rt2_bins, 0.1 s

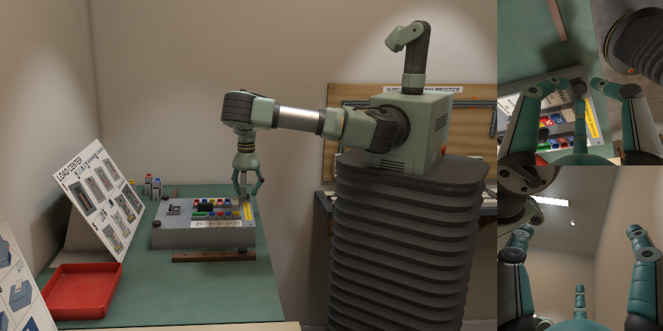R 205 -203 345, -1 15 99, 90 -43 7, 142, tips 0 -82 147, 71 41 147, -71 41 147. L 488 194 91, -1 0 -100, -58 -81 0, 37, tips 0 27 146, 23 -14 146, -23 -13 146. Base. Camera -333 1317 604, 56 -78 -29, -81 -59 1

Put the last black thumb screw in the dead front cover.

0 128 128 128 128 128 128 0 128 128 128 128 128 128 128 128 128 120 140 136 128 128 143 187 128 128 128 128 128 128 128 128 128 128 128 128
